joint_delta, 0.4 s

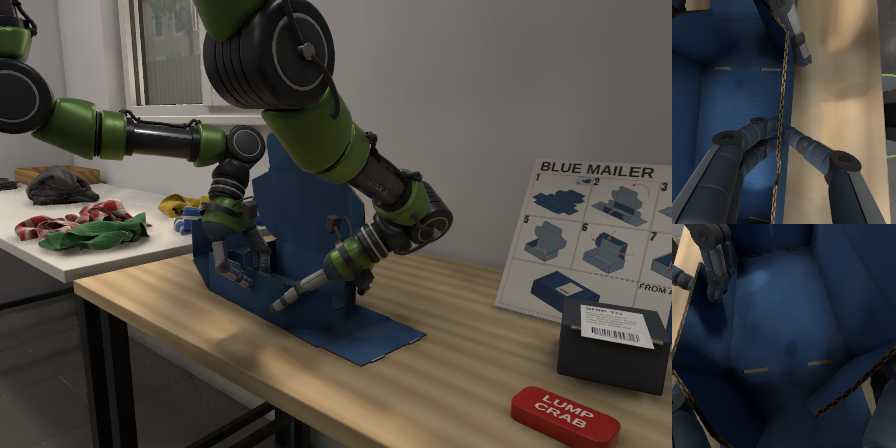R joints 0 19 43 37 -105 -15, 463 -61 36, 5 68 -73, 100 -9 -2, 126, tips 0 -91 135, 12 94 134, -12 90 137. L joints -18 -1 84 24 -109 8, 390 35 61, 14 -36 -92, -98 6 -17, 0, tips 0 7 143, 12 -7 146, -12 -6 145. Torso joints 774. Base. Camera -72 -618 330, 70 68 -21, 70 -72 1

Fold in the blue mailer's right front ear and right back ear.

R498503494500502501500t500500501i500495503m500498502 L499502489498506498500t500482491i500518493m500514493 B500500500
